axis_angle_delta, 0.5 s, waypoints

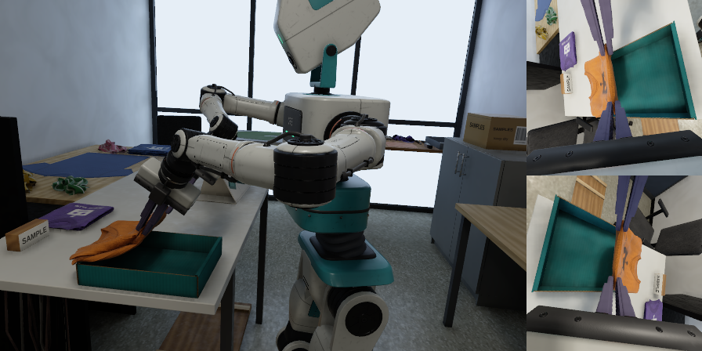R 470 -5 143, 58 13 -81, 81 -23 54, 7. L 508 130 142, 42 -41 -81, -81 23 -54, 6. Base. Camera 377 981 480, -16 -96 -24, -99 15 4

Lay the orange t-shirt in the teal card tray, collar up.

right position: -6.1 2.1 -6.5; rotation: 0.25 0.94 0.21 4.8; gripper: 0.7
left position: -6.3 2.3 -6.4; rotation: 0.31 0.93 0.19 5.0; gripper: 0.4
base: 0.0 0.0 0.0
